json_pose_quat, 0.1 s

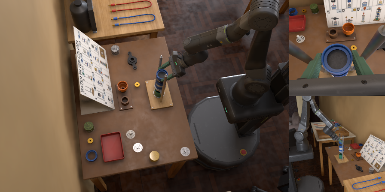R 499 -148 238, 73 0 -68, 0 -100 0, 59. Base. Camera 768 539 1499, -11 -42 -90, -98 19 3
{"arm": {"position": [0.499, -0.148, 0.238], "rotation": [0.000, -0.917, 0.002, -0.398], "gripper": 0.059}, "base": [0.000, 0.000, 0.000]}

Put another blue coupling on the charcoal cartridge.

{"arm": {"position": [0.499, -0.148, 0.231], "rotation": [0.001, -0.917, 0.002, -0.399], "gripper": 0.048}}
